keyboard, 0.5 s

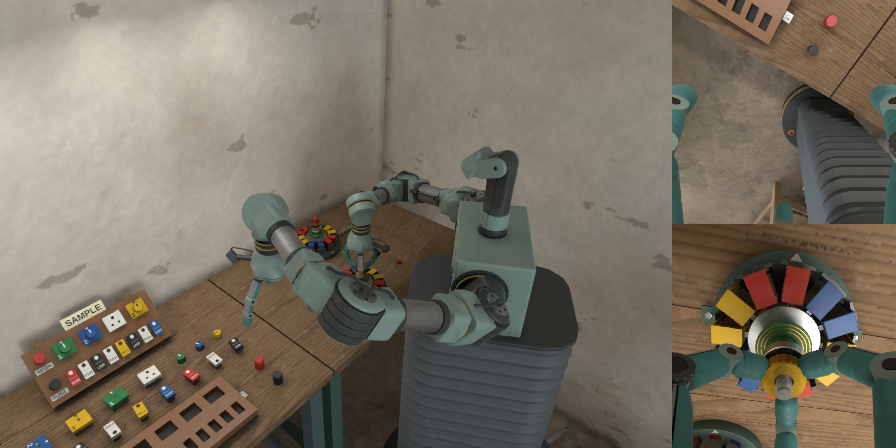R 59 1050 1328, 0 100 0, -90 0 -44, 27, tips 0 -22 132, 20 10 132, -17 12 132. L -152 779 872, 0 100 0, -29 0 96, 142, tips 0 82 147, 71 -41 147, -71 -41 147. Base. Camera 1159, -1 55 84, 100 2 0

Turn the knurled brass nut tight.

R> d2 r21 w1 q1 z6 thumb 0 -19 10 index 30 8 19 middle -23 17 18
